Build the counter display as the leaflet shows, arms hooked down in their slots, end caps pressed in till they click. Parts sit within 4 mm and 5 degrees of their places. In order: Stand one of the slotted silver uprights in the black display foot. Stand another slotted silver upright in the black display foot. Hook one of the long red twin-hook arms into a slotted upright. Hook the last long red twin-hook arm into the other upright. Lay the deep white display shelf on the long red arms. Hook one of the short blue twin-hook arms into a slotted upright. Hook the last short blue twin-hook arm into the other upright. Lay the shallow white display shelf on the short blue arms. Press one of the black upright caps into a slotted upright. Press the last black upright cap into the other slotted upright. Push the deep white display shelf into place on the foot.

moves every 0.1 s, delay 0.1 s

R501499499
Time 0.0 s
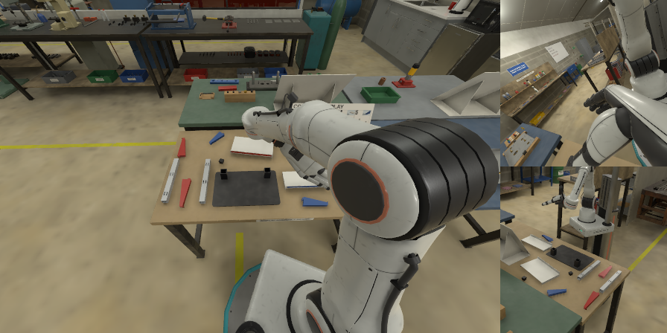C551 R575608341589539522524500403136t521485675i530648677m506649678r482650673l460647646e538538274 E521551

R503500500499499501500
R507500503497496502500
R513500507494493503500
R519500512492489504500
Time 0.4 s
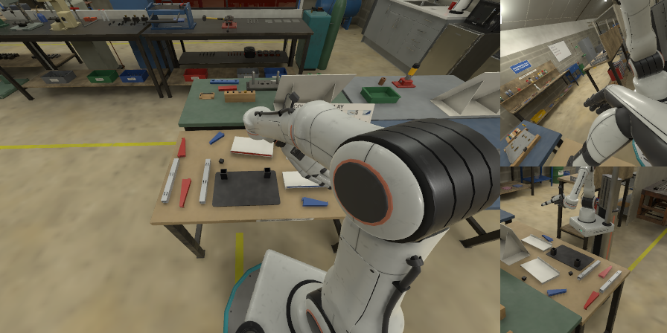C551 R578608343587543525529496405136t521484675i530648677m506649678r482650673l460647646e539537272 E521551

R525501516489485505500
R530502520487481506500
R532503522485479507500
R532504522485479508500
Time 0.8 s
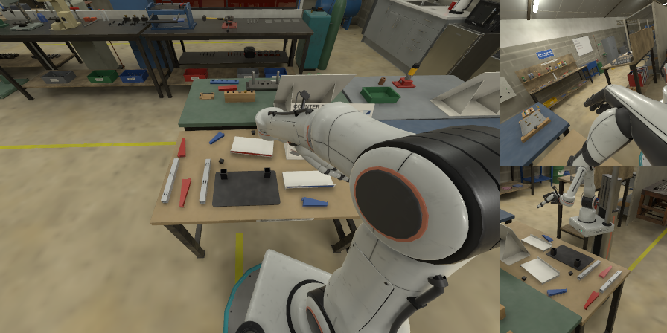C551 R589610353574556537554482418136t521484675i530649677m506649678r482650673l460647646e543535267 E521551

R532503523485479507500
R532503523486478506500
R532504523486477506500
R532505522486476506500
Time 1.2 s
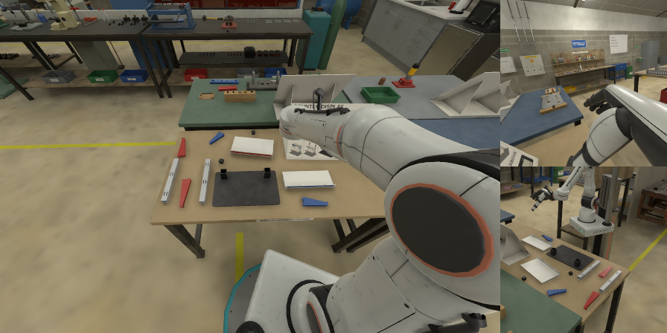C551 R602614364554572543579473445136t521484675i530649677m506649678r482650673l460647646e547533259 E521551

R532505522486476505500
R532504521487476504500
R530505520489475503500
R530506519490475502500
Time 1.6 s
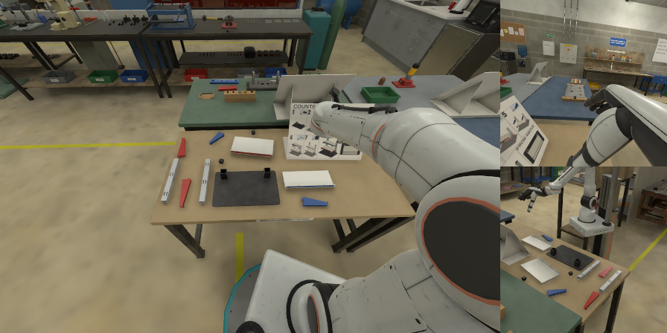C551 R614617374532584543595472483136t521484675i530649677m506649678r482650673l460647646e550532254 E521551

R530507518491475501500
R529506517492475500500
R528507516493475498500
R527509515495475497500
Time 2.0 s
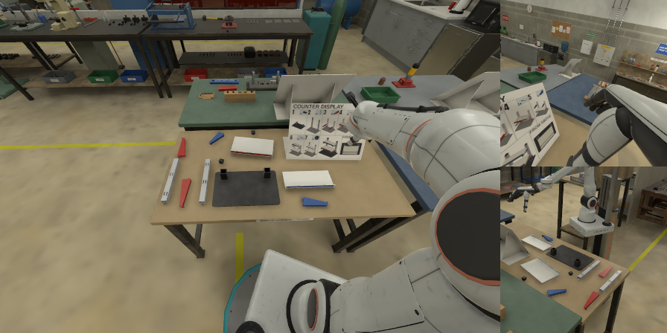C551 R625622382515590540594474523136t521484675i530649677m506649678r482650673l460647646e553533255 E521551

R525510513496476497500
R522509511498478496500
R519508509500480495500
R518506508502483495500
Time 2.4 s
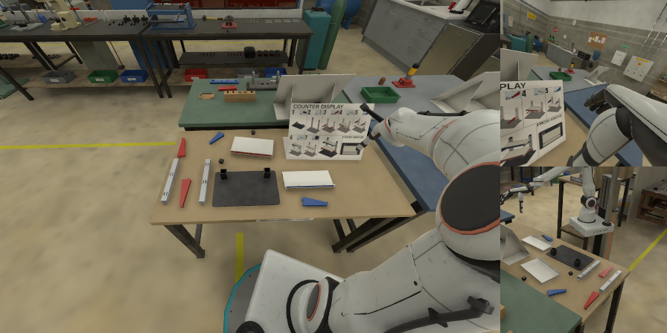C551 R634627387506592539578472555136t521484675i530649677m506649678r482650673l460647646e559534261 E521551

R518503508503485495500
R518503507503485494500
R520505508504482492500
R522508509506481490500
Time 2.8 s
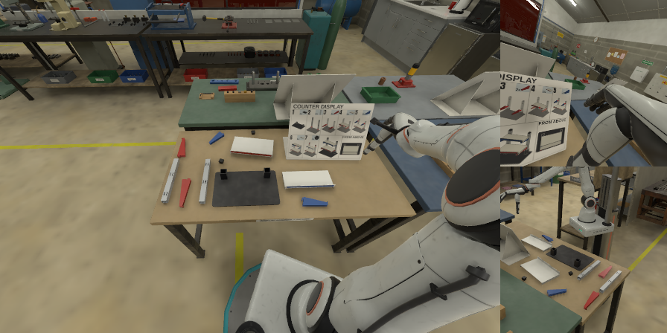C551 R641631391504590543559463572136t521484675i530649677m506649678r482650673l460647646e567537266 E521551

R524511509508480488500
R524514509510480486500
R522514507511482486500
R518513504510485487500
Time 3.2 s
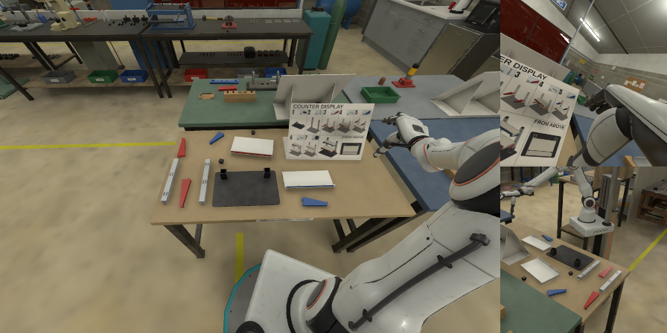C551 R651636396507583555527445579136t521484675i530649677m506649678r482650673l460647646e581544274 E521551

R513510501508489490500
R507507500506493494500
R503504500504497497500
hold
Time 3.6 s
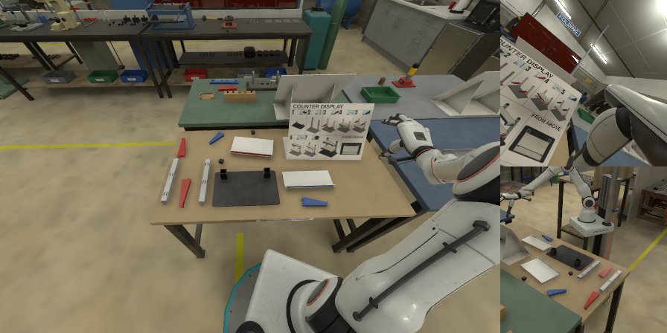C551 R655639397509577563511436576136t521484675i530649677m506649678r482650673l460647646e588549277 E521551

hold
R500499499500500500500
hold
hold
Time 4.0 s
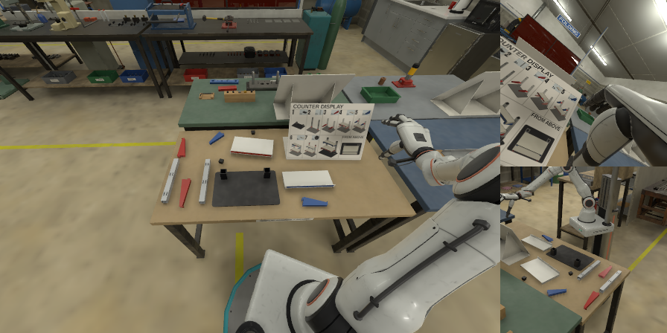C551 R655639397509577564511436576136t521484675i530649677m506649678r482650673l460647646e588549277 E521551

R499499500
hold
R498498500
hold
hold
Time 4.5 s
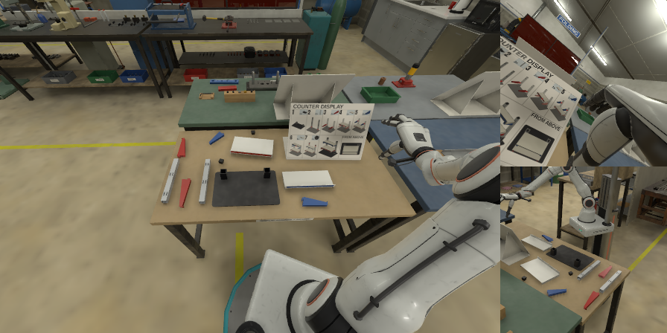C551 R655639397509577564511436576136t521484675i530649677m506649678r482650673l460647646e588549277 E521551

hold
hold
B499504500
B496510500
B493517500
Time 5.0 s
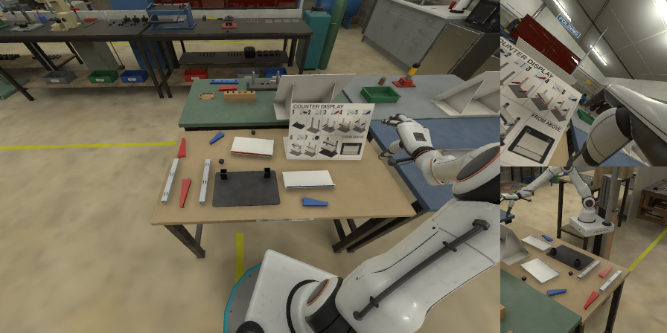C551 R653639397509577564511436576136t521484675i530649677m506649678r482650673l460647646e586549277 E521551

B491523500
B490528500
B488534500
B486539500
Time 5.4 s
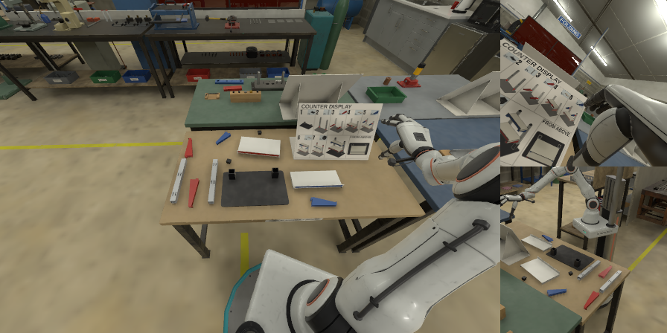C551 R651639400509577564511436576136t521484675i530649677m506649678r482650673l460647646e583549280 E521551

B483544500
B481549501
B480554501
B479557500
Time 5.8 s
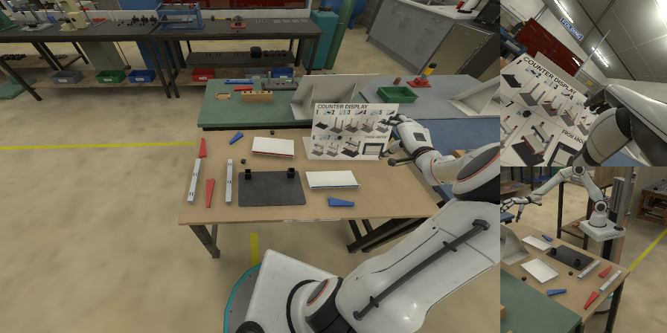C551 R647640401509577564511436576136t521484675i530649677m506649678r482650673l460647646e580550281 E521551

B478561500
B477564500
B476566501
B475567501
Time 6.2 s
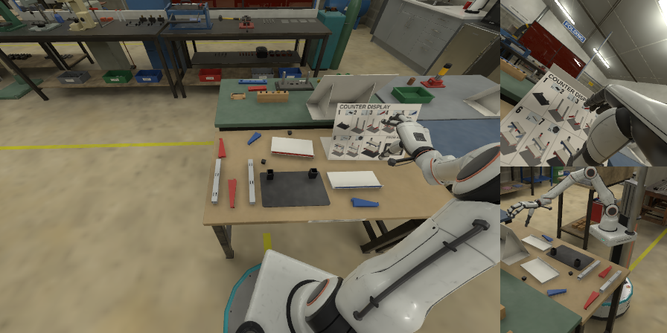C551 R648635398509577564511436576136t521484675i530649677m506649678r482650673l460647646e581545278 E521551

B475568500
B474569500
B475568501
B475567501
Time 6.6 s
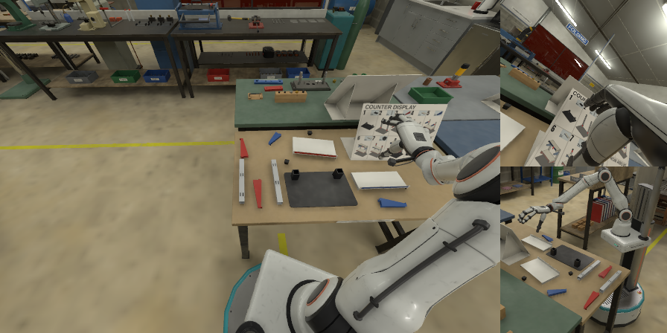C550 R648634398509577564511436576136t521484675i530649677m506649678r482650673l460647646e581544279 E521551

B475566500
B476564500
B477562500
B479558500
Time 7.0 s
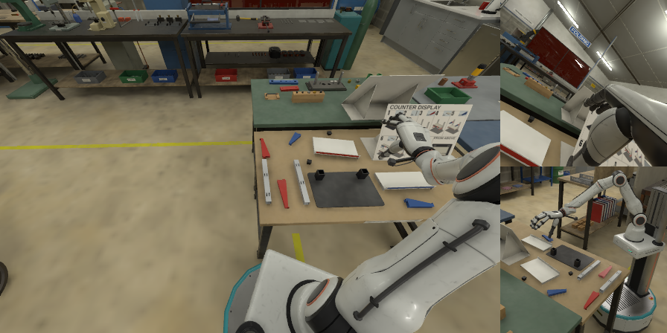C551 R648635404509577564511436576136t521484675i530649677m506649678r482650673l460647646e581545284 E521551

B480556500
B481551501
B482547501
B484542500
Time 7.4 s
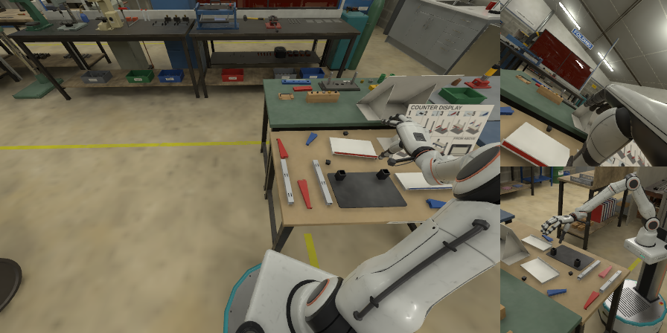C551 R649633398509577564510436576136t521484675i530649677m506649678r482650673l460647646e583544278 E521551

B487537500
B489531500
B490526500
B493520500
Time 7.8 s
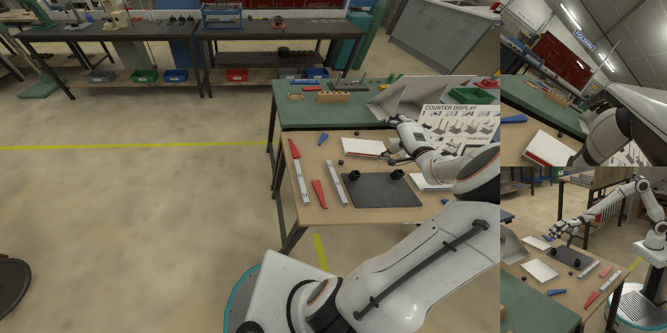C552 R652638394510577564511436576136t521484675i530649677m506649678r482650673l460647646e585548275 E521551

B495514500
B497507500
hold
hold
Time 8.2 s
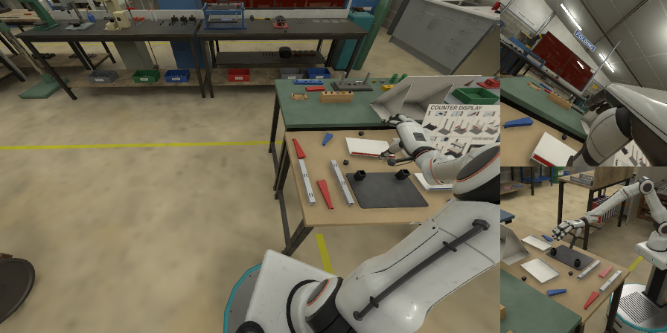C551 R654635401509577564511436576136t521484675i530649677m506649678r482650673l460647646e587545281 E521551

hold
hold
E498500
E481499
E452497
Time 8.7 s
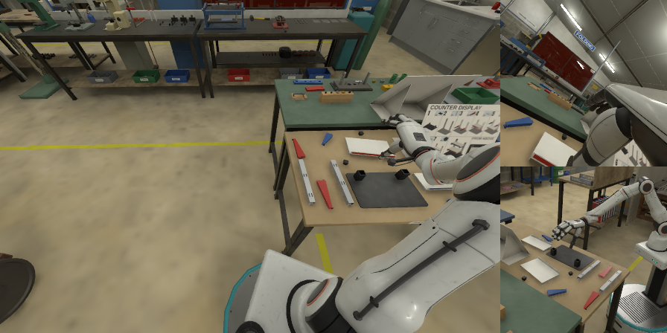C551 R653635401509577564511436576136t521484675i530649677m506649678r482650673l460647646e587545281 E521551

E420495
E399494
E398494
E418495
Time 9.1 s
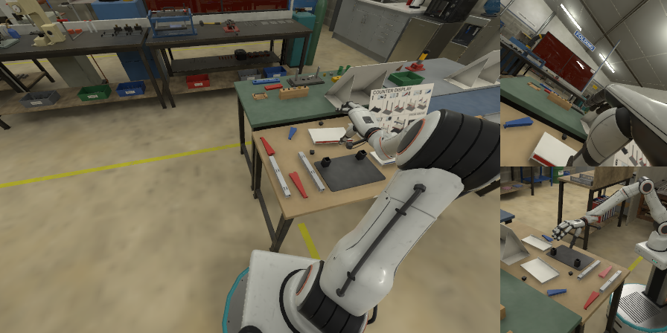C551 R614636428495577564494436576136t521484675i530649677m506649678r482650673l460647646e575546296 E502550

hold
hold
hold
hold
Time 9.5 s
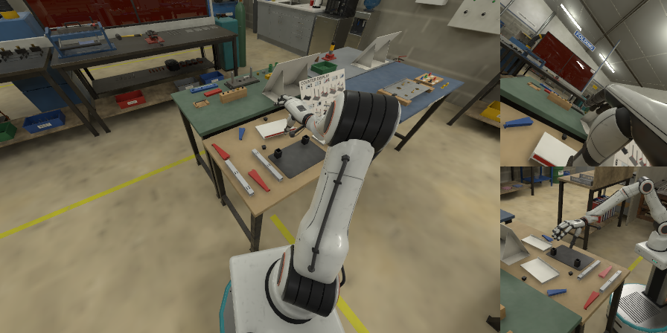C549 R544632454476577559471436571136t521484675i530649677m506649678r482650673l460647646e547542317 E489549

hold
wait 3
Ri501500500r500495501
Ri502500500m501500500r500467498l501482507
Ri503500500m502500500r502420471l506440505
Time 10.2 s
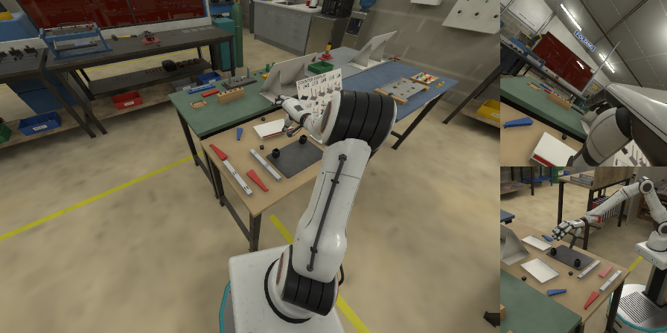C549 R541632455475577559470436571136t521485675i531648677m506649678r482637674l460642649e545542318 E489549

Rm503500500r503419436l510414471
Rr502454430l507435436
Rr501489461l503475440
Ri501500500r501499490l500499471
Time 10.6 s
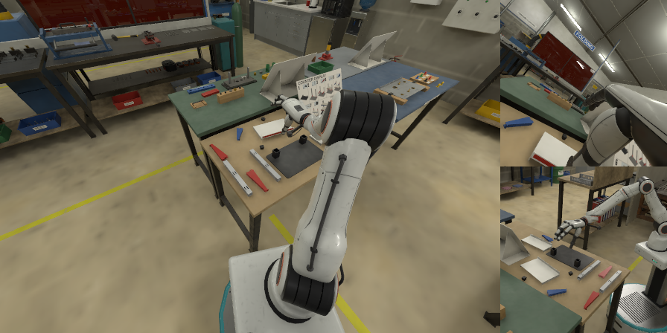C549 R541632455475577559470436571136t521484675i533648677m509649678r485557600l469553594e545542318 E489549

Rr501500497l501500495
Rt500504501i500493501m500496500r500501494l501501497
R500500500t500509501i500488501m500490500r500501494
R501501501t500511501i500487500m500488500
